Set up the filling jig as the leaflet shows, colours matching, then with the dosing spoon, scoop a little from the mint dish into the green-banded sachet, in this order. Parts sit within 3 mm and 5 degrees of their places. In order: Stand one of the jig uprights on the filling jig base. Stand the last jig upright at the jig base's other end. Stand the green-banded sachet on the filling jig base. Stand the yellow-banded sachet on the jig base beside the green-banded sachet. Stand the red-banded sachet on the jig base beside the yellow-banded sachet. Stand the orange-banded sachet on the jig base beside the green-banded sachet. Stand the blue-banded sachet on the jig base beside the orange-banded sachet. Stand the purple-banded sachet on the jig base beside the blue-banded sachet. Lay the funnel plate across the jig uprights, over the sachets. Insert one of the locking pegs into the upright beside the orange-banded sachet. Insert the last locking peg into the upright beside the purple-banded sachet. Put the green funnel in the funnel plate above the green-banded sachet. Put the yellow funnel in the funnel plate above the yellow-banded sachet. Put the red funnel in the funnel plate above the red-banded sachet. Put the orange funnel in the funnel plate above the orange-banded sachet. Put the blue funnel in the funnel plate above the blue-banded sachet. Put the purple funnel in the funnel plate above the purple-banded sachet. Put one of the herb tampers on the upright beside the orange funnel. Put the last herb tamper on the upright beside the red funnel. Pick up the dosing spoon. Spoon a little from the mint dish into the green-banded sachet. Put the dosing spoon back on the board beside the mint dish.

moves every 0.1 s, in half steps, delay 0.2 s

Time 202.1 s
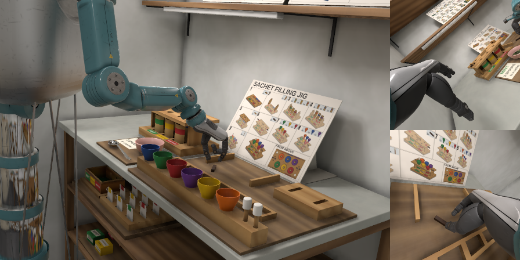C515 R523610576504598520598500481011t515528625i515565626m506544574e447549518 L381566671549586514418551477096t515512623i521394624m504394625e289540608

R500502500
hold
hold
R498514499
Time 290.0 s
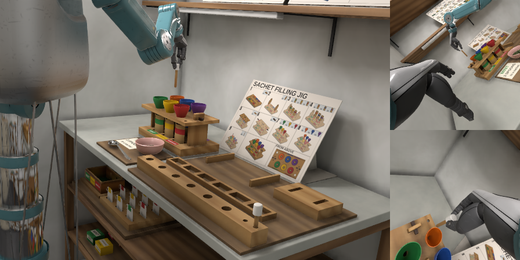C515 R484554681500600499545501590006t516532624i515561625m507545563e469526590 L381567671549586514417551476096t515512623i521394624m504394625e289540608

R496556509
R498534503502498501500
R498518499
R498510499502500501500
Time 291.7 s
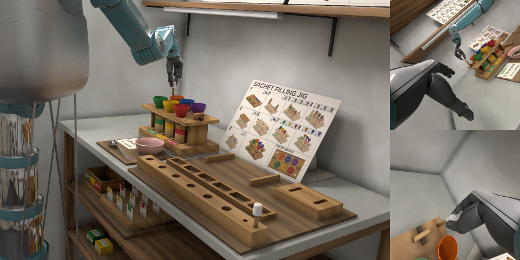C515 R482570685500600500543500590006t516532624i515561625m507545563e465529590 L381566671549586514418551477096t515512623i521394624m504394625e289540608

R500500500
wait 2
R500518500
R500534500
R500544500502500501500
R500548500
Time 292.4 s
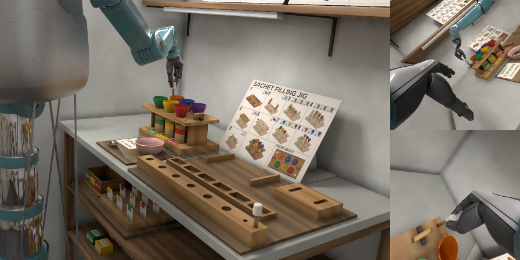C515 R482573685500600500543500590006t516532624i515561625m507545563e464529590 L381566671549586514418551477096t515512623i521394624m504394625e289540608

R500546500
R500542500
R500530500
R500518500
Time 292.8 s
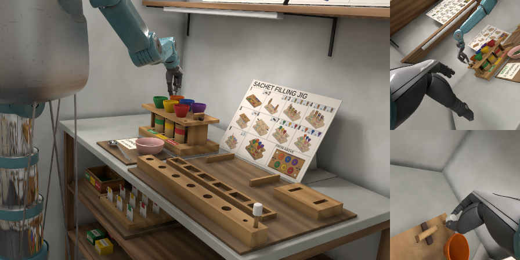C515 R482582685499600501543500590006t516532624i515561625m507545563e462530590 L381566671549586514418551476096t515512623i521394624m504394625e289540608

R500508500
R500504500
R500502500t500516495
hold
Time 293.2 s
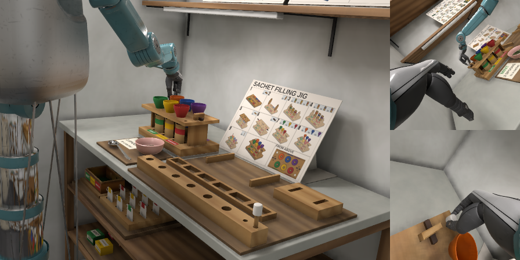C515 R482586685499600501543500590006t516532624i515561625m507545563e462530591 L381566671549586514418551477096t515512623i521394624m504394625e289540608

hold
Rt500512496i502488496
Rt501504499i501496499
Rt500499500i500501500
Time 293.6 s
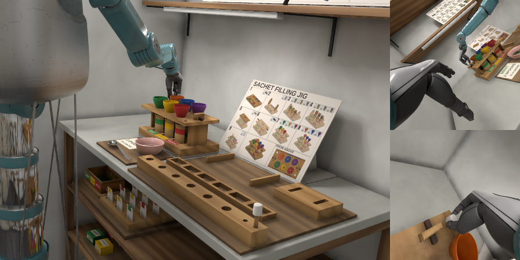C515 R482586685499600501543499590006t515532624i515561625m507545563e462530591 L381566671549586514418551477096t515512623i521394624m504394625e289540608

Rt501499500i500501500
Rt500498500i499502500
Rt500498500
Rt500495500i500505500m500500502
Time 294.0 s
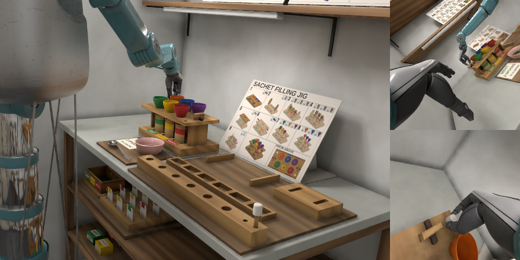C515 R482586685499600501543499590009t515530624i516563626m507545563e462530591 L381566671549586514418551477096t515512623i521394624m504394625e289540608

Rt500496500
Rm500499507
Rm500499504
Rm500500503
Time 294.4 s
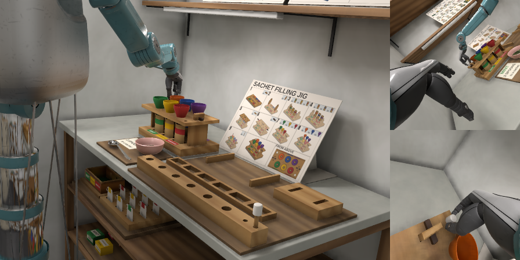C515 R482586685499600501543499590015t515525624i515567626m507545565e462530591 L381566671549586514418551477096t515512623i521394624m504394625e289540608

Rm500500502
hold
Rm500500502
Rm500500502
R500498500m500500502
R500480500m500500502
R502458497m500500502
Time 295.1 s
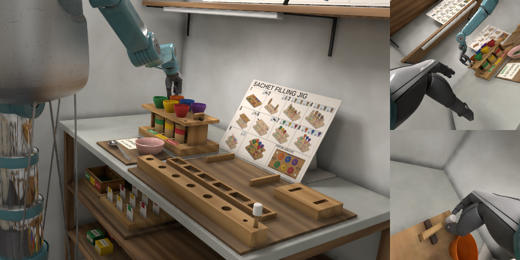C515 R482586685499600501543499590016t515525624i515568626m507544571e462530591 L381566671549586514418551477096t515512623i521394624m504394625e289540608

R506434482500502500500m500500502
R511422461500506500500t501498500i500503500
R519430435500510500500t501497500
R525450413499512502500e541526429
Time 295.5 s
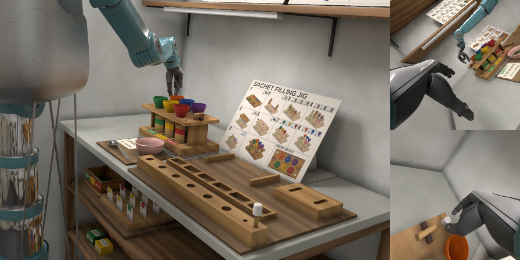C515 R483575682500600501544499590016t515525624i515568626m507543573e465532586 L381567671550586514418551477096t515512623i521394624m504394625e289540608

R529472398499514502500t500499500
R530490392497514500500
R530504392497514500500
R530510392499514502500
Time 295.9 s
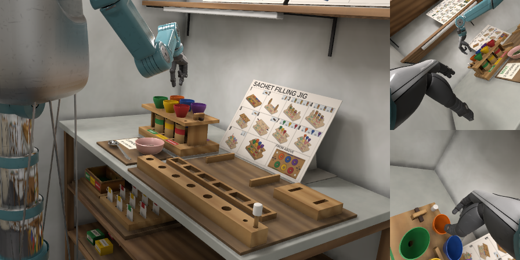C515 R488566663500600502552499585020t515522624i515571626m507543574e473538569 L381567671550586514418551477096t515512623i521394624m504394625e289540608

R530512392499516502500
R532514390497516500500
R532516390498516499500
R530516392498514499500
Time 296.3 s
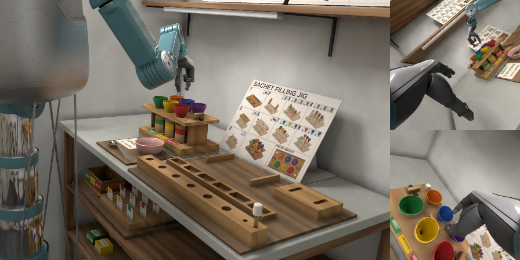C515 R495568640499600502561499579020t515522624i515571626m507543574e476541548 L381566671550586514418552477096t515512623i521394624m504394625e289540608

R529514393497514500500
R529514393497516500500
R530514392500516500500
R530514392500514500500
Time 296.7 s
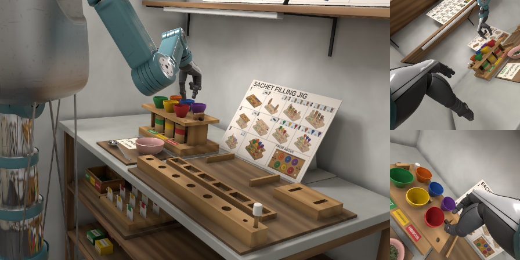C515 R501571617500600501569500572020t515522624i515571626m507543574e474540526 L381566671550586514418552477096t515512623i521394624m504394625e289540608

R529514393497514500500
R529514393497516500500
R531514394498516499500
R529514393498514499500
